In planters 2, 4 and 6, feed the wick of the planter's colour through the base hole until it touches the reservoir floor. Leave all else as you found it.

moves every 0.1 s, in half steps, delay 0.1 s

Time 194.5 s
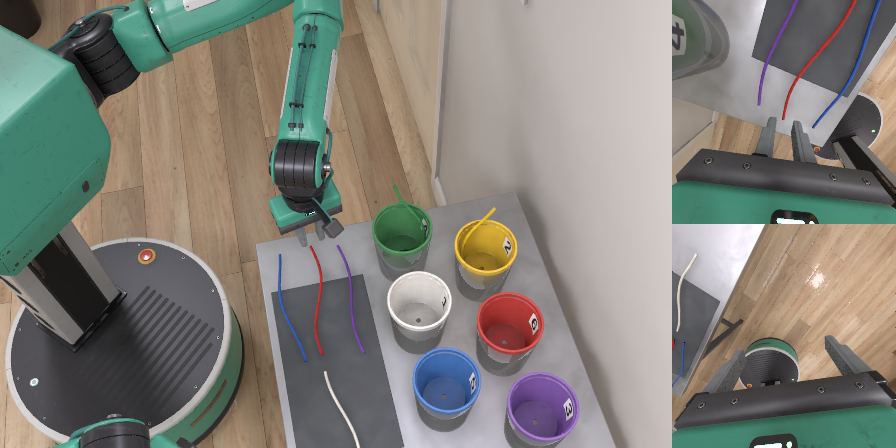C558 R423750302500600500443501418110e336726289 L465783420500600500407500462022e472711512

L498510502
L496524501
L494538501
L493546503
L495540503
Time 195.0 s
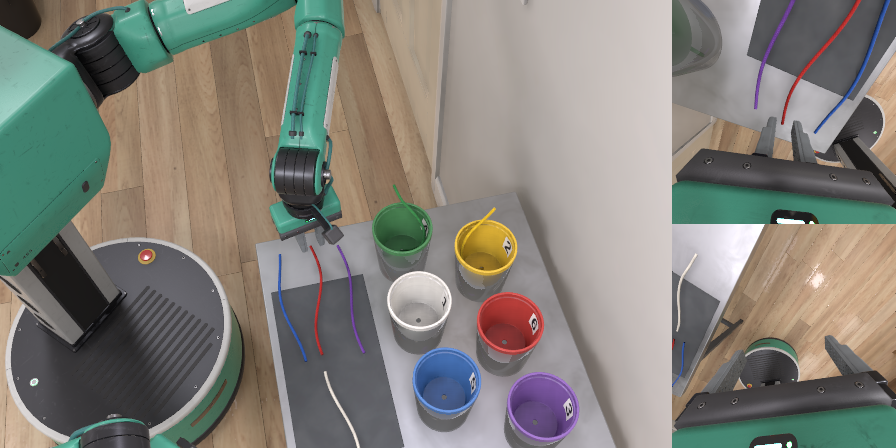C558 R423750302500600500443501418110e336726289 L464790420500600500407500462022e472713511

L498530502
L500520500
L498514500e503502494
L498508502e501498494
hold
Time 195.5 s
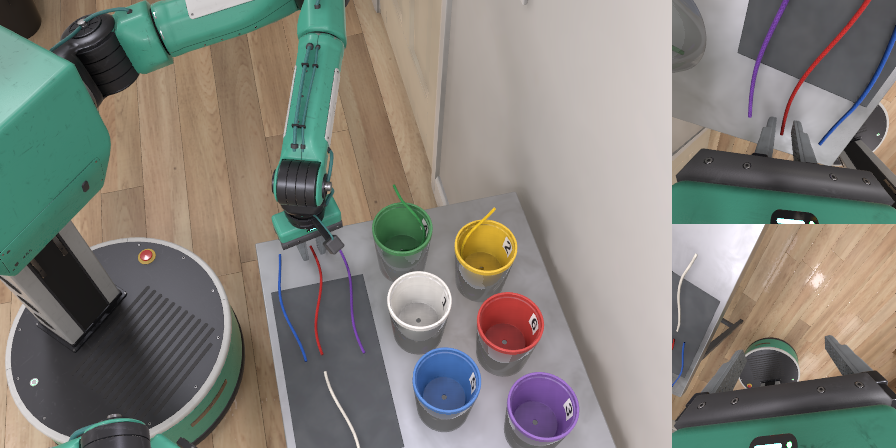C558 R423750302500600500443501418110e336726289 L464796421500600500407500463022e473716510

hold
hold
L498500502500498502490
L498498502500498502478
L498496502500500500500
